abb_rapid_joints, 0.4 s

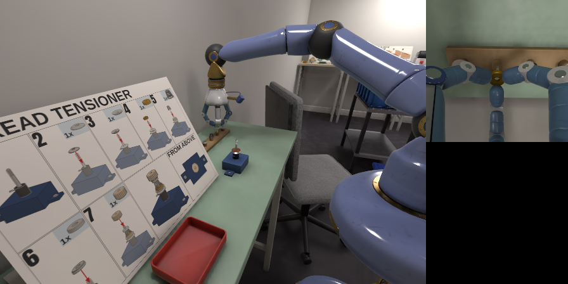R joints 63 63 63 67 -54 79 -49, 544 -324 48, -1 0 -100, 74 67 0, 15, tips 0 -16 132, 14 8 132, -13 7 132. Torso joints 507. Base. Camera 438 436 357, 14 -89 -44, -99 -15 -1
MoveAbsJ [63.0,63.5,63.0,66.9,-54.4,78.9,-48.6], vmax, fine, tool0;
g_MoveTo 15.3;
Set_thumb [0.0,-15.8,131.7];
Set_index [13.7,7.9,132.0];
Set_middle [-13.5,7.4,132.0];
Set_torso [507.4];
Set_base [0.0,0.0,0.0];

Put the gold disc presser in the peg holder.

MoveAbsJ [63.2,63.9,62.4,68.2,-54.8,77.5,-48.0], vmax, fine, tool0;
g_MoveTo 0.5;
Set_thumb [0.0,-12.0,129.0];
Set_index [7.7,4.8,128.0];
Set_middle [-7.5,4.4,128.0];
Set_base [0.1,-0.2,0.0];
